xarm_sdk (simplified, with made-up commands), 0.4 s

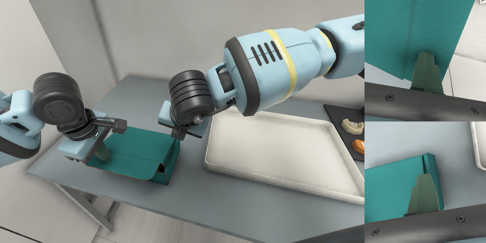R 497 -75 1011, 46 2 -89, -42 -88 -24, 0. L 469 136 987, 11 -5 -99, -89 45 -12, 0. Base. Head -11 44. Camera 171 -17 1365, 71 -14 -69, -20 -98 0
right.set_servo_cartesian([497.1, -74.6, 1010.7, -165.1, -23.2, -31.3])
right.set_gripper_position(0)
left.set_servo_cartesian([468.5, 135.5, 987.3, -173.1, 0.1, -116.6])
left.set_gripper_position(0)
base.move(0.0, 0.0, 0.0)
head.move(-11.4, 43.5)

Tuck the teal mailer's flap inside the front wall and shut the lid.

right.set_servo_cartesian([586.1, -34.7, 971.6, -161.6, -6.0, -27.9])
left.set_servo_cartesian([462.7, 139.2, 949.5, -175.9, 0.0, -116.6])
head.move(-11.5, 43.5)
